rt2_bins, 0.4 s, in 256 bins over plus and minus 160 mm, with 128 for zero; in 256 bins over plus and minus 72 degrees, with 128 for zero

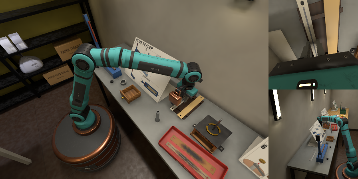R 477 -694 31, 0 0 -100, -27 -96 0, 21. Base. Camera -87 -796 710, 50 46 -74, 60 -80 -9

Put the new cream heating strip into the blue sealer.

0 128 128 158 128 128 128 255 128 128 128
